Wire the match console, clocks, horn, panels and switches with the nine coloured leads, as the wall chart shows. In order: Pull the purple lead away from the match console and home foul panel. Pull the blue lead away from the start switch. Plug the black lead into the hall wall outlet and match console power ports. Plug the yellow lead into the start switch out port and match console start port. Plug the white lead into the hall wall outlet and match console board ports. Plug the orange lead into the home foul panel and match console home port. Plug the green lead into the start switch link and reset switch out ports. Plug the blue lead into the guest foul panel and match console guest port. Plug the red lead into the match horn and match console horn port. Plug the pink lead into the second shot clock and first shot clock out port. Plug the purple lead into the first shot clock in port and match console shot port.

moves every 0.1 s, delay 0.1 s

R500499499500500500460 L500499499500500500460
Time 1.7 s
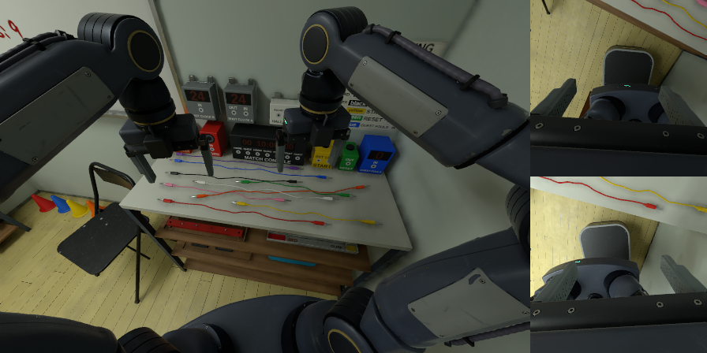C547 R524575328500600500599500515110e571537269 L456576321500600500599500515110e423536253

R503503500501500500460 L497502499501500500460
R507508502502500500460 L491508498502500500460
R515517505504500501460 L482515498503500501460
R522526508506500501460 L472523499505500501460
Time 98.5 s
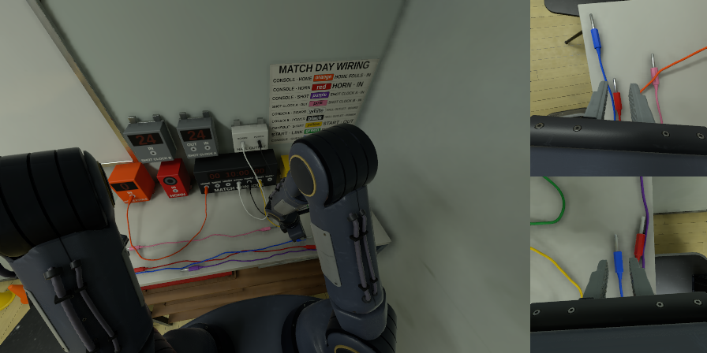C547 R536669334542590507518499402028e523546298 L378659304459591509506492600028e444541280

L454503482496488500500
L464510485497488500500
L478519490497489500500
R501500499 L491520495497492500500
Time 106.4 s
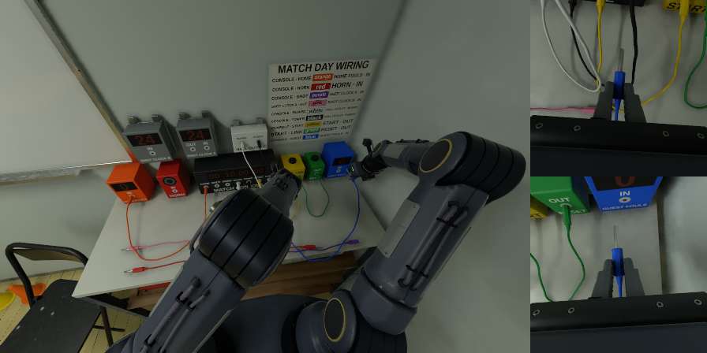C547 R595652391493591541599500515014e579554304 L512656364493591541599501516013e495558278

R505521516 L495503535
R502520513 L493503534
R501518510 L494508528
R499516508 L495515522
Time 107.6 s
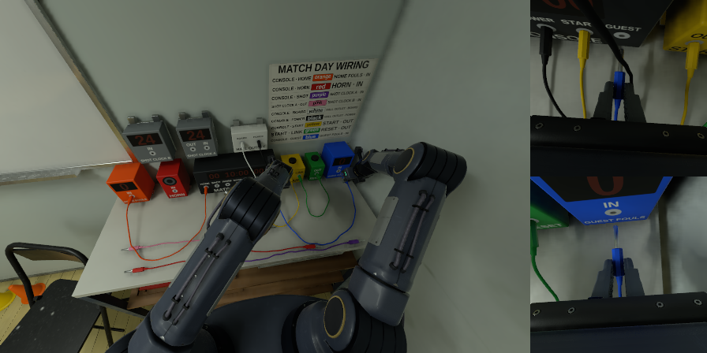C547 R597670402493591541599500515014e582569318 L510669388493591542599500516013e493575299

R498498498
R497498498 L498498498
hold
hold
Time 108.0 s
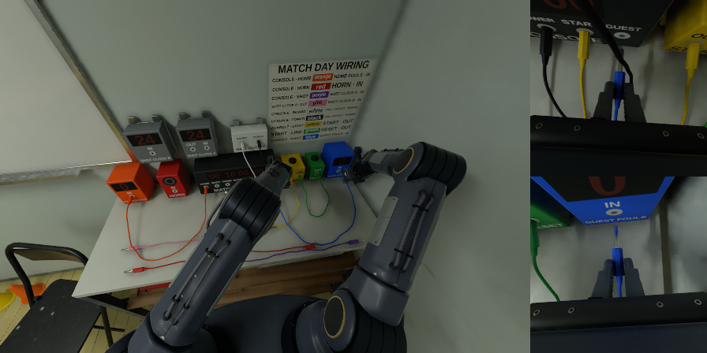C547 R597670402493591541599500515014e582569317 L509669388493591542599500516013e493575299

hold
R499501500 L499504501
R499504501 L498507503
R499503501 L498505502
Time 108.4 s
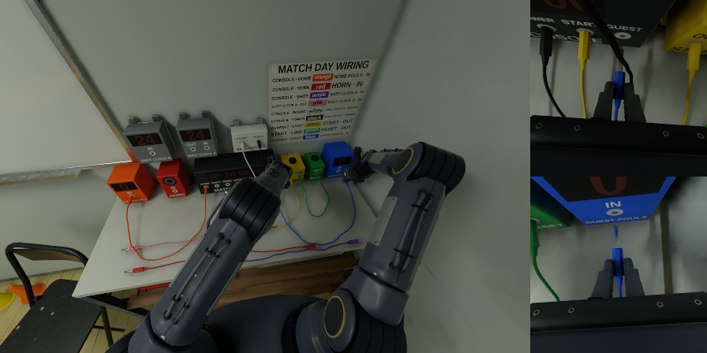C547 R597671402493591541599500515014e582569318 L509670388493591542599500516013e493575299

hold
hold
hold
hold
R499499502 L499500502
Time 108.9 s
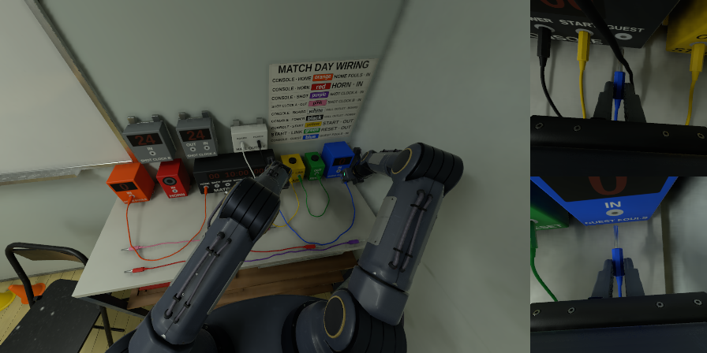C547 R597671403493591541599500515014e582570318 L509671389493591542599500516013e493576300

R499498505 L499500505501501500500
R498498508 L498500508
R498498510500499500500 L497499510
R497499512 L496499512500500499500
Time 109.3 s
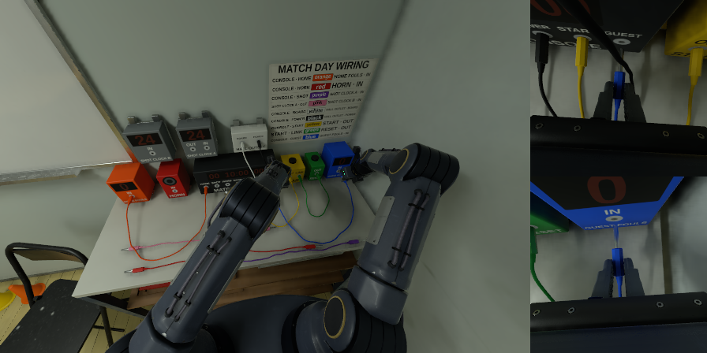C547 R597671405494591541599500515014e581571320 L509671391493590542599500515013e493578302

R496499514 L496499514
R496498517 L496499517
R496498517 L496499518
R497498517 L496499517
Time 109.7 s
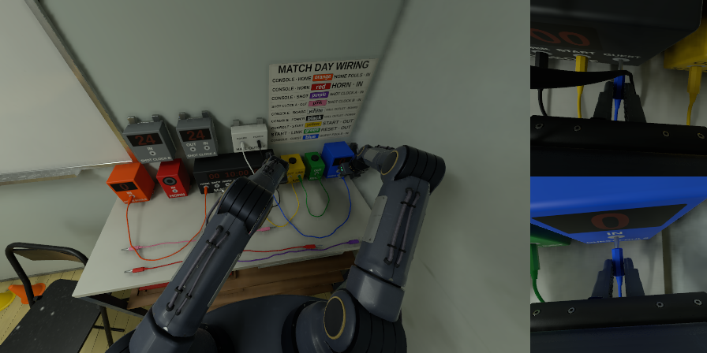C547 R596671411493591541599500516014e580576324 L508671398494591542599500516013e490582306

R497499517 L496498519
L497498515
R498499510
hold
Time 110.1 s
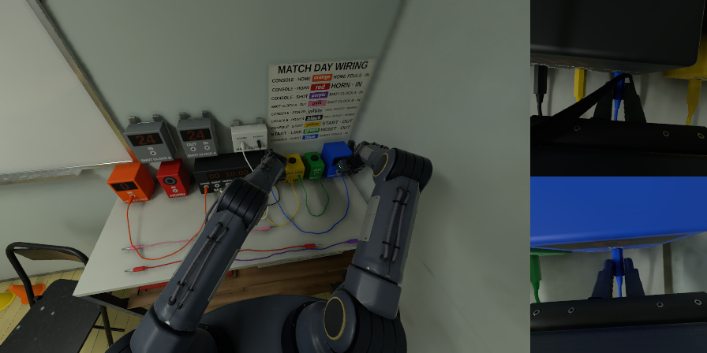C546 R595671416493592539599501516014e579579328 L507671402494592540599500516013e488586311

hold
R499499503 L499498504
R500499498 L500498498
R500498497 L500498497
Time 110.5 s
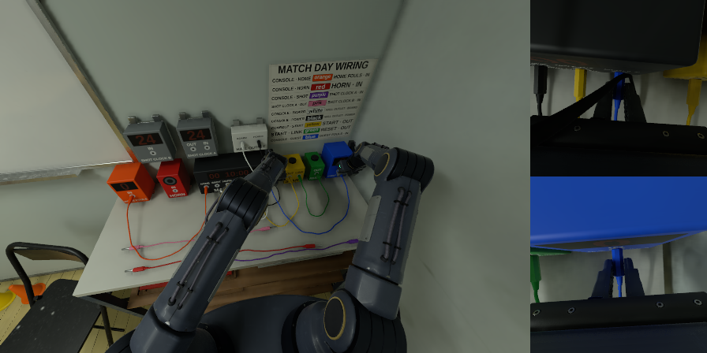C546 R595671415493591540599500516014e579579326 L507671401494591540599500515014e488586310

hold
hold
hold
hold
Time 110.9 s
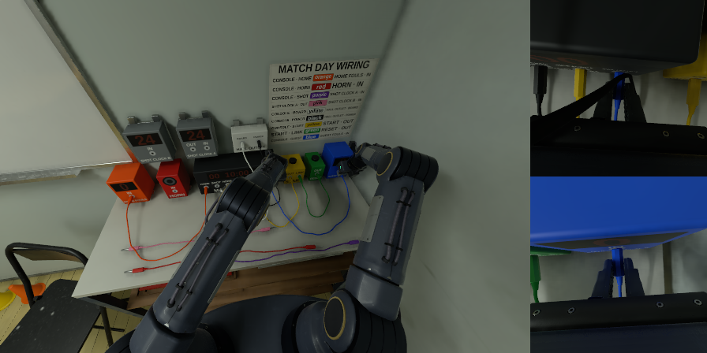C547 R595671413493591541599500516014e579577325 L507671400494591541599499515014e489584308

hold
R500497496
hold
hold
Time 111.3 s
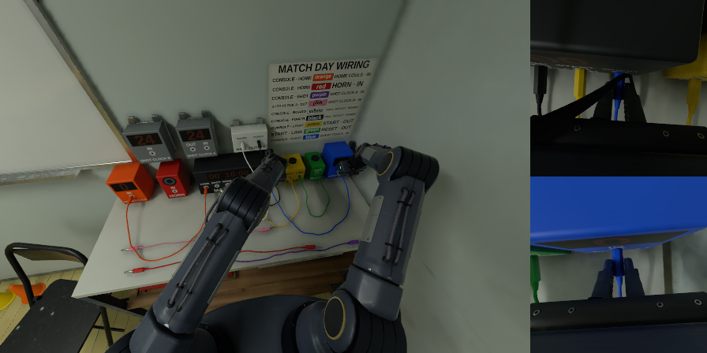C547 R595671413493591541599500516014e579577324 L507671400494591541599500515013e489584307

R500497496500500500513 L499498497501500500514
hold
hold
L500498498
hold
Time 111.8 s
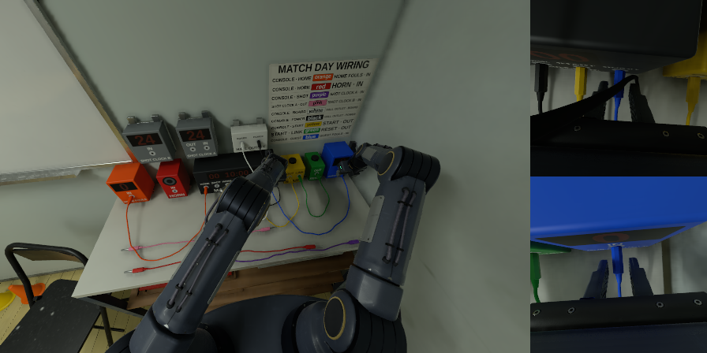C547 R595671413493591541599500516027e580576324 L507671399494591542599499515027e489583307

hold
hold
Le494501504
Le487499507
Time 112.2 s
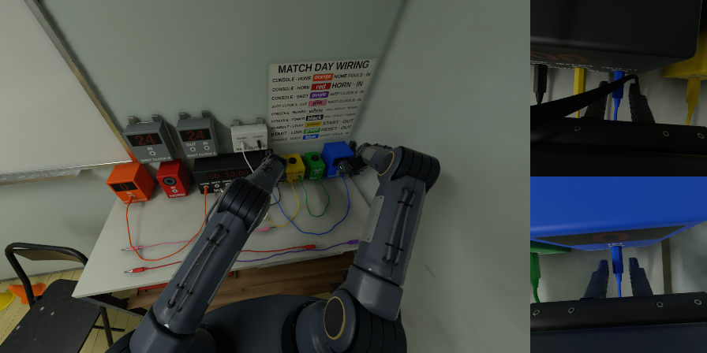C547 R595671413493591541599500516027e580576324 L507671400494591542599500515027e489584307

Le483498509
Le483499510
L499499499e483501510
Le482502510
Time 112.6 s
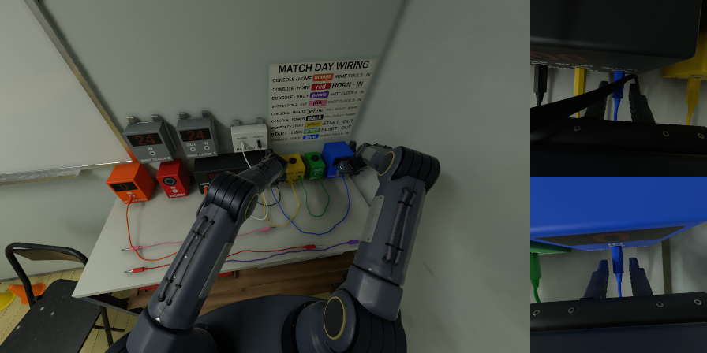C547 R595671413493591541599500516027e580576324 L507671400494591542599500515027e483582311

Le482503510
R500497498 L499497498e485502508
R500493496 L500494495e491498502
R501486491501502500500 L501488490
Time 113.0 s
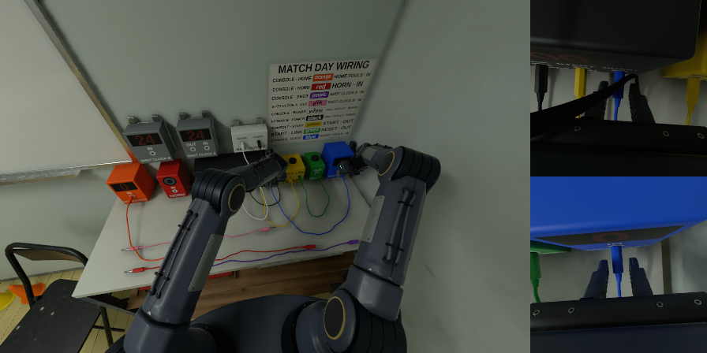C547 R596670413493591541599500516027e580576324 L507671400494591542599499515027e476582314

R502478485501504500500 L502480483
R500472479500508500500 L503475475
R496474473500513500500 L504478466
R490481470500516500500 L505483460
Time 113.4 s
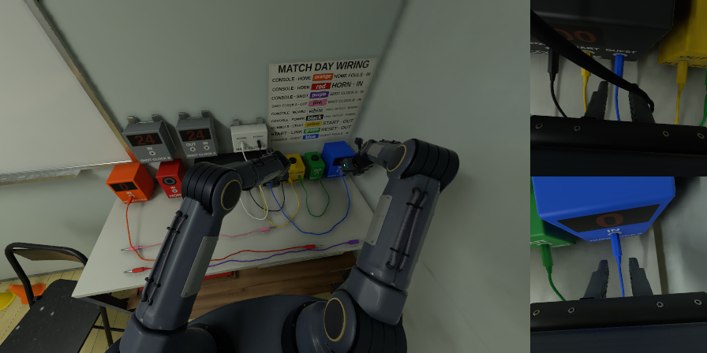C547 R596661406497591542600500507027e578567318 L509662391494590542599499515027e474573309

R484490468499517500500 L507489454
R480497467499518500500 L507495451
R478500467500518499500 L507497450
R477500466500518499500 L506497449
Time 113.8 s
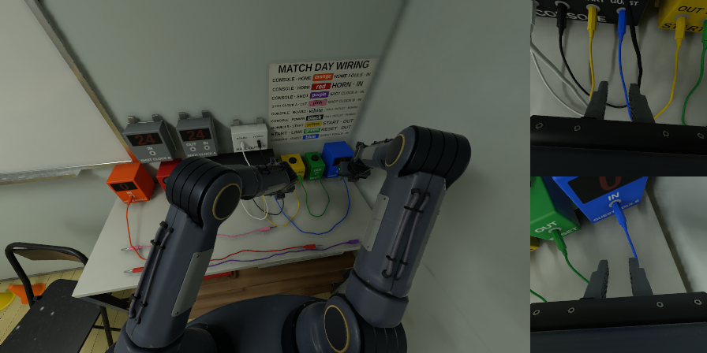C547 R589658392508591541598500480027e568555311 L512658371494590542599499515027e476560297

R477500466500518500500 L502498450500498500500
R477499466500519500500 L494498452500496500500
R478500466500518500500 L480499459500492501500
R477500466500518500500 L467500466499489500500e493485480
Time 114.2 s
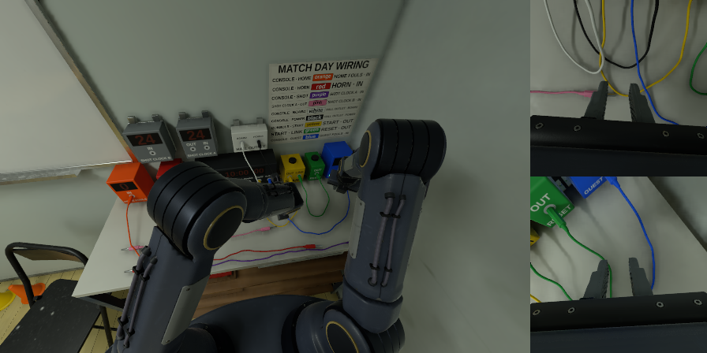C547 R579658378519591538589500454027e551548306 L511657350492590542598499520027e480551283

R477500466499518500500 L457500474499486500500e488487486
R476500466499518500500e448500487 L449500479500484500500e488488487
R477500466500518500500e449503485 L448500482500483500500
R477500465500518500500e452505481 L448500483500483500500
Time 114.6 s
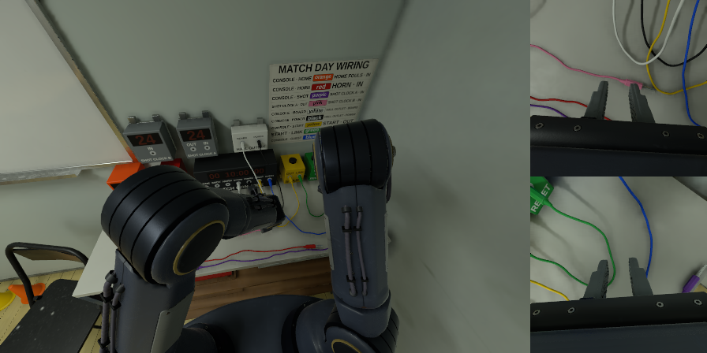C547 R569658363529591531573500432027e530546301 L492658340483590539591499540027e476545275

R477500464500518500500e455506479 L446500483500483501500
R477500466500518499500e458508477 L447500483500483501500
R477500465499518500500e460510475 L447500483500483500500
R478500465499518500500e462512474 L448501483500484500500
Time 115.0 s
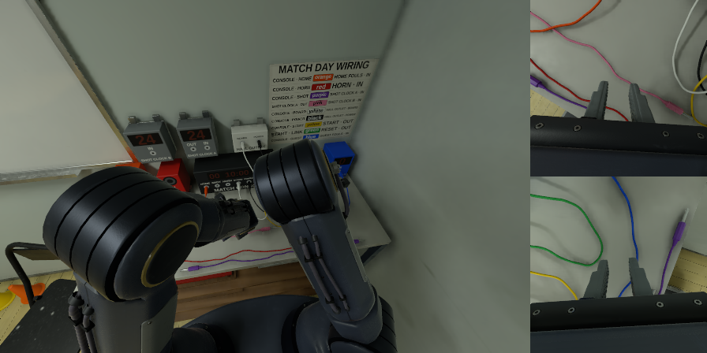C547 R559659348537590522551500414027e510548291 L468658333474590534578499563027e471541271

R477500466500518500500 L448500482500484500500
R477502466500518500500 L448500482500483501500e490497498
R479504468500518500500 L449500482500483501500e490498500
R483509472500518500500 L448500482500483500500e487498503
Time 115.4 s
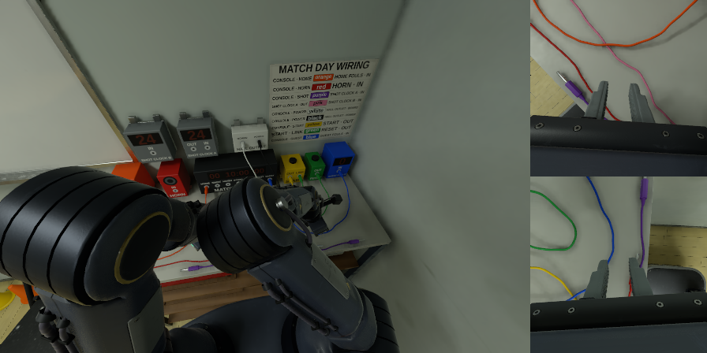C547 R549659334541590511526500403027e495553279 L445659326466590526559499580027e465539270

R489518480499517500500 L447500482500483500500e484498504
R494522489499515500500 L449500483500483501500
R498518495500511501500 L449500483500483501500
R500512497500506501500 L448500482500483500500
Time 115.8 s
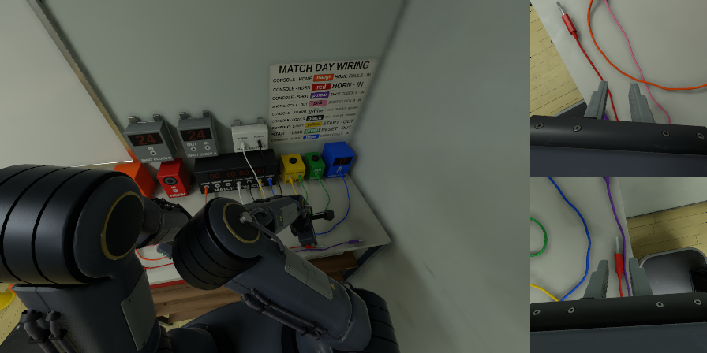C547 R545667326543590500501500400027e486562277 L422659319461591516537499593027e458538271

L449500481500484500500
R500501499500501500500 L451501482500484501500
L455503484500483501500
L462508486500483501500
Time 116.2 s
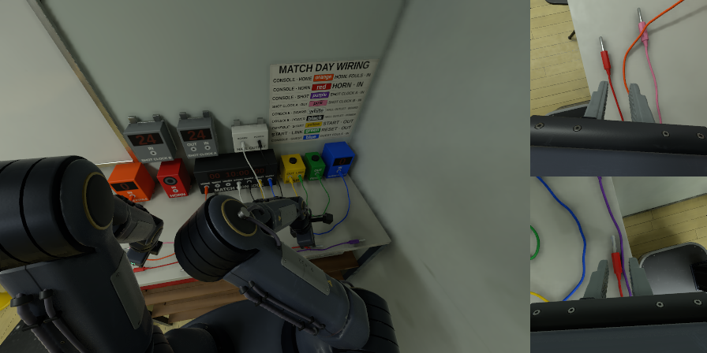C547 R545669326543590499497500400027e485564280 L400660311458591506512499599027e448539275

L474516489500484500500
L487520494500487500500
L496518497500491501500
L500512498500494500500
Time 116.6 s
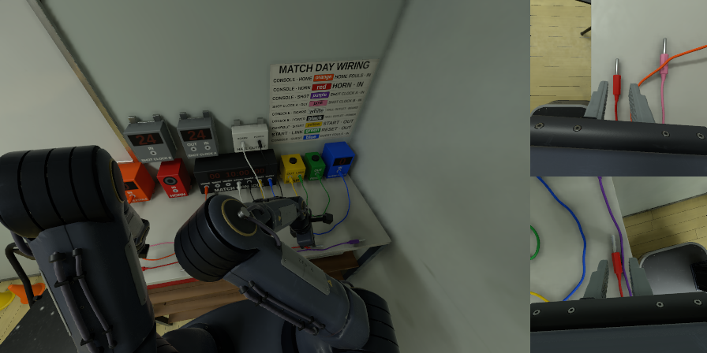C547 R545669326543590499497500400027e485564280 L389667308458591496490500599027e443544286

L501505499500497500500
hold
hold
hold
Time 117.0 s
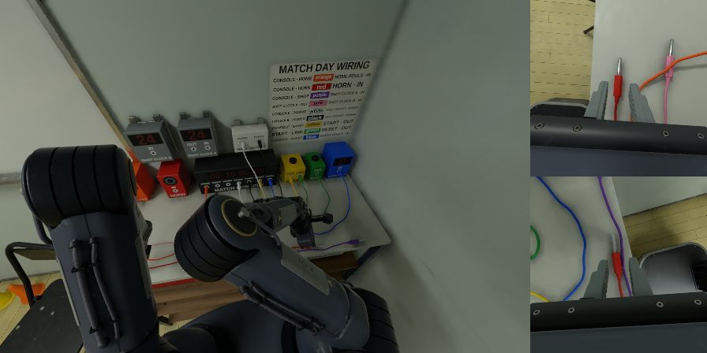C547 R545669326543590499497500400027e485564280 L389670307458590494486500599027e444547291

hold
R501500500
R502501502 L502499499
hold
L502499500
hold
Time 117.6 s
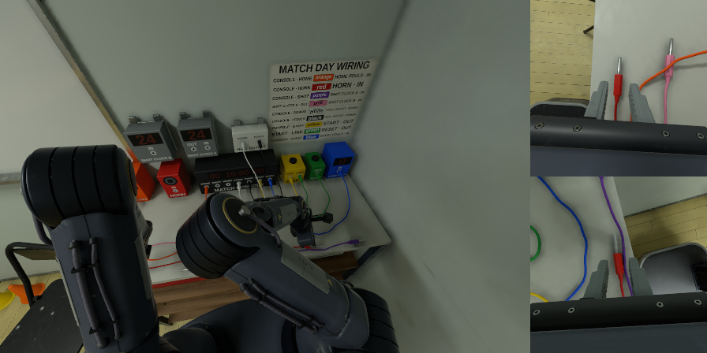C547 R545670327543590499497500400027e485564281 L390670307458591494486500599027e444547290

hold
R500504499500498500495 L501505499500500500494
R499510499500497500500 L500511499
R499516499500496501500 L500517499
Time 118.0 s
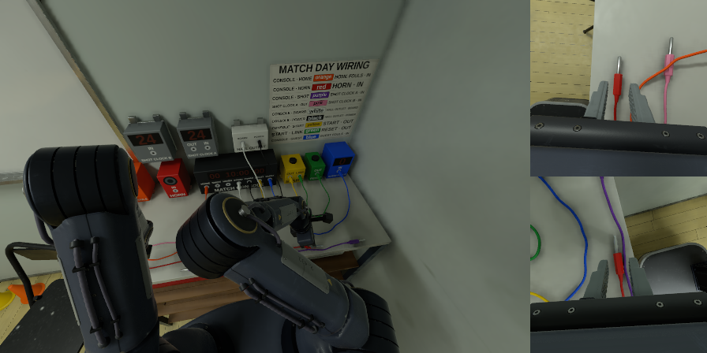C547 R545670327543590499498500400027e485564282 L390670308458591494486500599027e444548291

R499519500501495501500 L500520499
R499518500 L501518499
R500514499500498500500 L501515499
R500508501 L500510499
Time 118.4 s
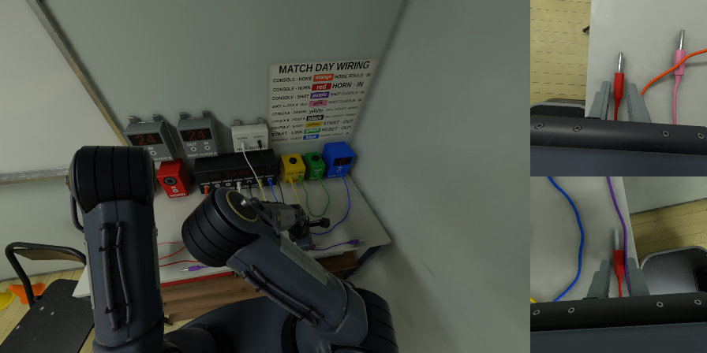C547 R544678327542591502504500400022e485567286 L390679307458590494486500599021e445554300

R500504503 L500506499
R500503504 L501503499
R501503502
R501503499
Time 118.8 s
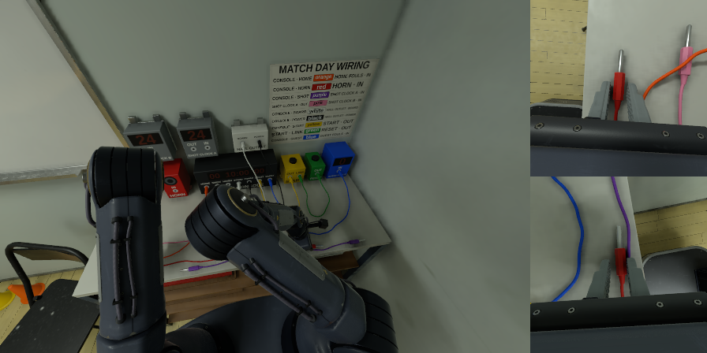C547 R544681328542591502505500400022e484568289 L389682308458590494486500599021e446557303

R501503498
hold
R501503499
hold
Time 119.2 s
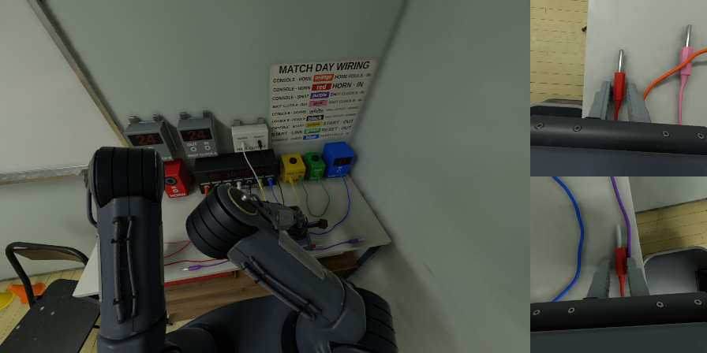C547 R544681328542591502505500400021e484569290 L389682308458590494486500599021e446558304

hold
hold
hold
R501503499501501500479 L501500499500500499479
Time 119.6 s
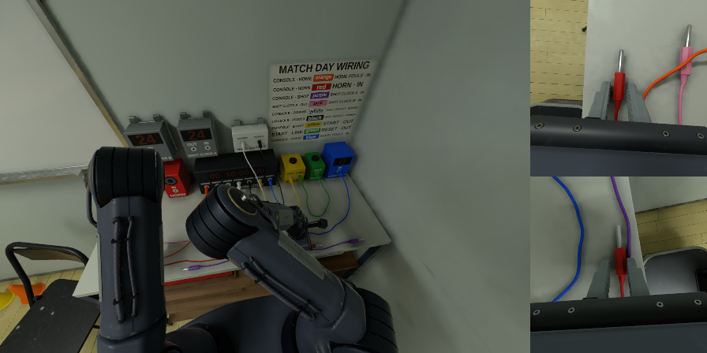C547 R544681328542591502505500400022e484569290 L389682308458590494486500599021e446558304

hold
hold
R501503499500500501500
hold
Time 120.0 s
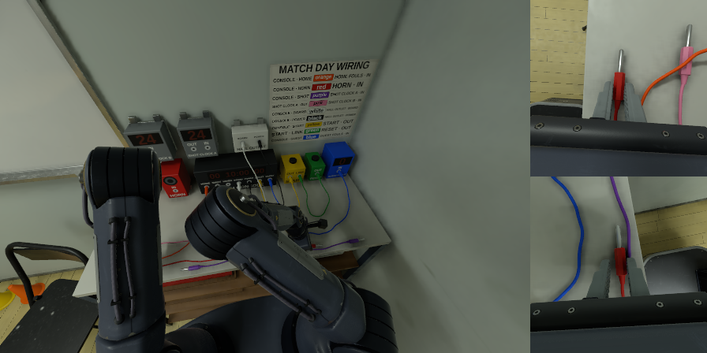C547 R544681328543590502504500400020e484569289 L389682308459591494486500599014e445557303

hold
hold
hold
R499496504501497500500 L502497501500503500500
R497487508501493500500 L503494503500506500500
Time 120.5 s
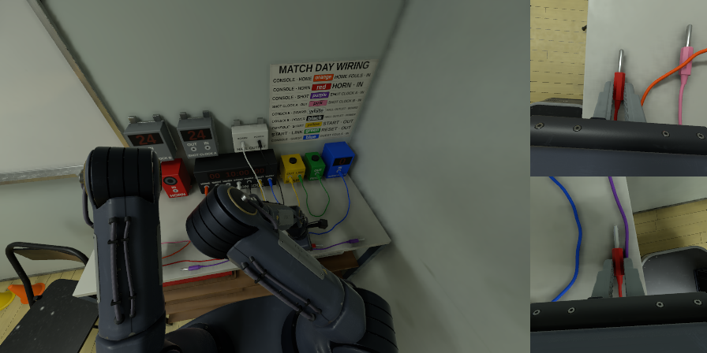C546 R544681328542591501504499400014e484569290 L389682308458591494486500599014e445557303

R495474511501489500500 L504488505500510500500
R494462515501485501500 L504483506500513500500
R493456519500483500500 L504481507501516501500
R493456520500482500500 L504481508500517501500
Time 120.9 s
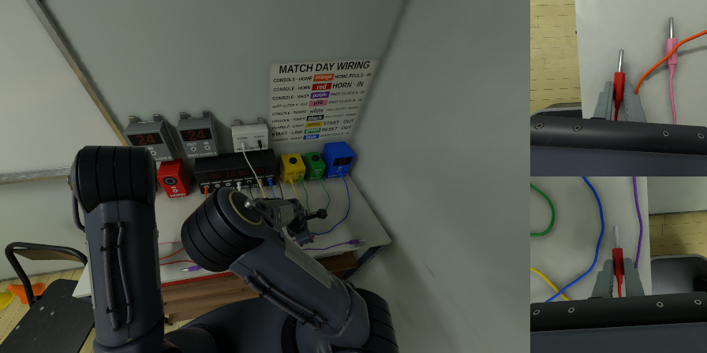C547 R542670333541591509521501402014e487561282 L391677310458591500500500600014e446553298

R493456520500482500500 L504480510500517500500
R493457519500482499500 L503480509500517500500
R490461519500482499500 L499480508500517500500
R487469517500481500500 L496480508500517500500e476485468
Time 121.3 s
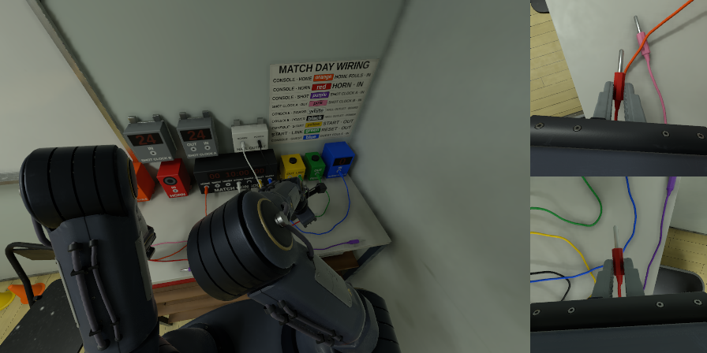C547 R538651342537591520547500412014e495551271 L392669314459591511527500596014e445545288

R482481514500481500500 L494481508500518500500e471487466
R476489511501482500500 L494482507500518500500e470489465
R470494510501482500500 L495482506500517500500
R467496508500481500500 L497481507501517500500
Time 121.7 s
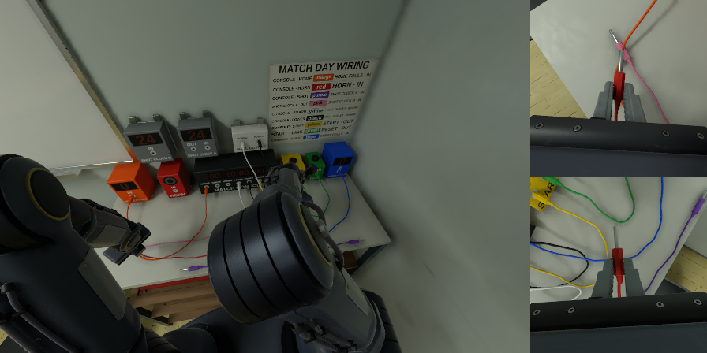C547 R530642349530591529570500428014e502546267 L390661318464591521551500586014e433539273

R466497508500481501500 L499480508501517500500
R465497507500482501500 L500480508500517500500
R464496507500482500500 L501480507500518500500
R463496507500481500500 L502480508500518500500
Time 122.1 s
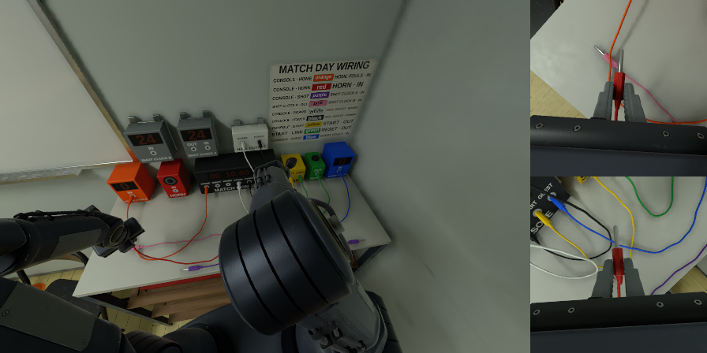C547 R515640353521591537587500450014e505544266 L389653322471591530572500570014e422538258

R464497507500481501500 L503481511500518500500
R465497507500481501500 L506482515500518500500
R464496507500481501500 L510483522500518500500
R464496506500482500500 L513485529500518501500
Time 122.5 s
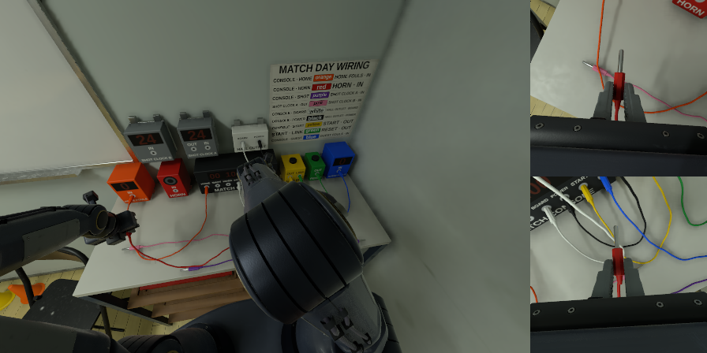C547 R499639357510591541597500477014e507543268 L390645327480591537588499548014e419538250

R464497506500482500500 L516489536500517501500
R465499506500482501500 L518494540500515500500
R467505510500485501500 L517503539500512500500
R469512514501489500500 L515511538501510500500
